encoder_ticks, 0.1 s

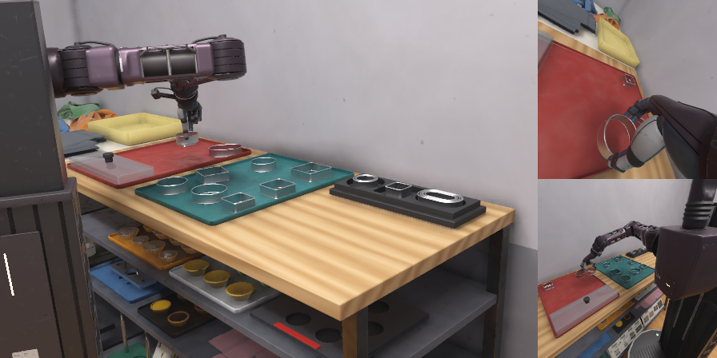R joints 78 98 -90 122 58 -50 47, 398 -404 100, 1 0 -100, 98 -19 1, 60, tips 12 2 105, 20 75 105, 5 74 105, -8 35 48, -18 34 44. Torso joints 616. Base. Camera -1202 -266 428, 93 -22 -29, -24 -97 -5
2930,3167,1029,3431,2711,1478,2583,60,12,2,105,20,75,105,5,74,105,-8,35,48,-18,34,44,616,0,0,2048

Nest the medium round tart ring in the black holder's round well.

2962,3249,992,3404,2730,1486,2576,45,12,14,105,20,69,106,5,68,105,-8,35,48,-17,34,44,615,0,0,2048
